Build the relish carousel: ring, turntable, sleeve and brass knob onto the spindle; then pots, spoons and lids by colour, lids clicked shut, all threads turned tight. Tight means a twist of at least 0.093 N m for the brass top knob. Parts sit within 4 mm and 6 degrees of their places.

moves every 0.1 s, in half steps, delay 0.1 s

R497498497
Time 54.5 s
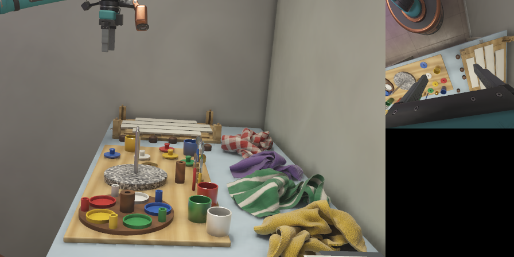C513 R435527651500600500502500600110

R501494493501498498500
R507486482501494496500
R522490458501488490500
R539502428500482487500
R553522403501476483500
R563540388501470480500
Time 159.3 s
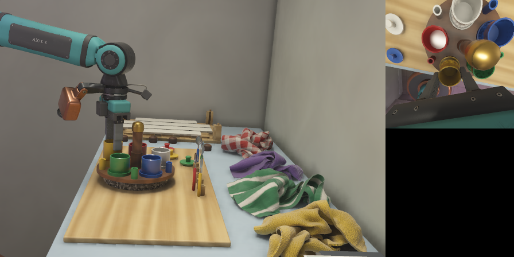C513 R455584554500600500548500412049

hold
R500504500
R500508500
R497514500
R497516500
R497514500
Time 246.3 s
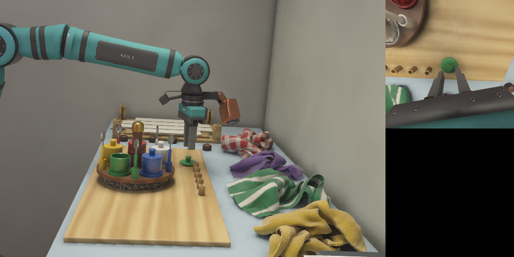C513 R507591591500600500468500595028

hold
hold
R498510499
R498522499
R498542499
R500552500
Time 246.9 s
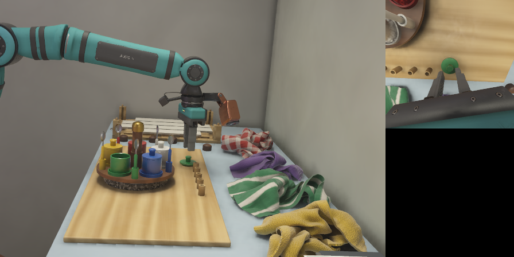C513 R507592590500600500468500595028

R499546502
R497534500
hold
hold
hold
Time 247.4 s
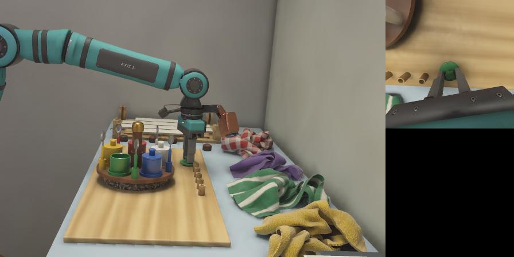C513 R507601590500600500468500595028

R498498499500500500472
hold
hold
hold
R499496502
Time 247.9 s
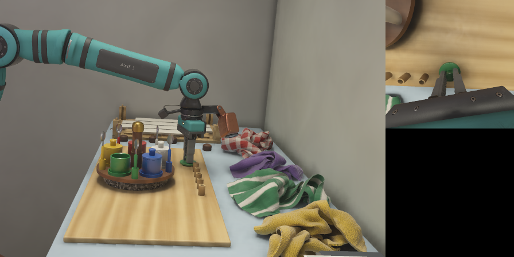C513 R507601590500600500468500595017

R499484502
R497464500
R494430495
R487398487
R476376472
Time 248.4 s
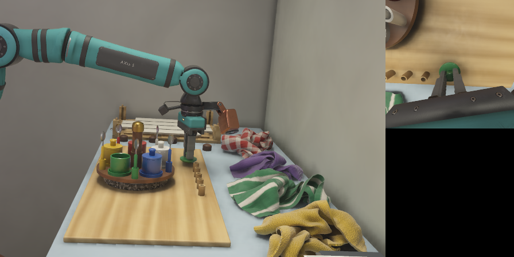C513 R507597590500600500468500595017

R464370456
R449374442
R438382430
R432394419
R425404411
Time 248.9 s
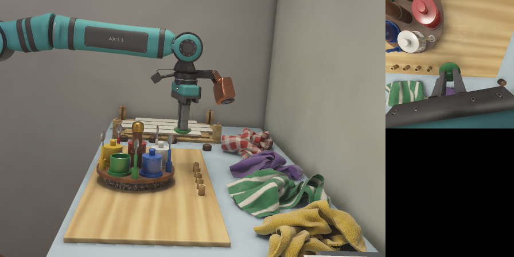C513 R500572581500600500468500595017

R421416405
R416426401
R410442396
R408458392
R407484390
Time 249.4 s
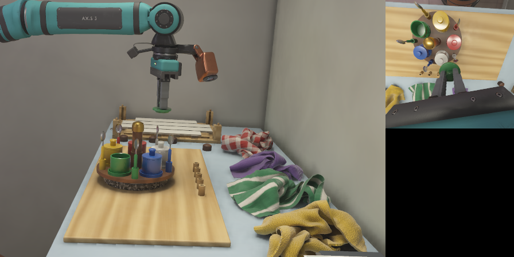C513 R482555560500600500468500595017

R408512392
R416548404
R429580417
R448604441
R465614460
